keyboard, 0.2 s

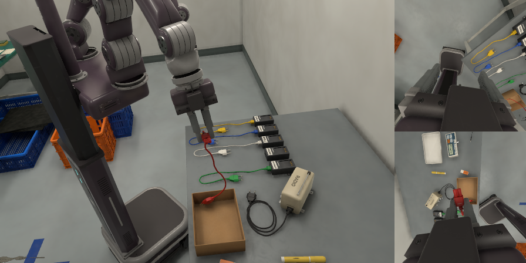R -28 417 534, 17 96 -22, -97 12 -20, 19. L -100 534 1204, 0 100 0, 67 0 -74, 94. Camera 1605, -7 61 79, 99 11 0

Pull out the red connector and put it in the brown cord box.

R> d1 f26 s23 i1 j1 x19
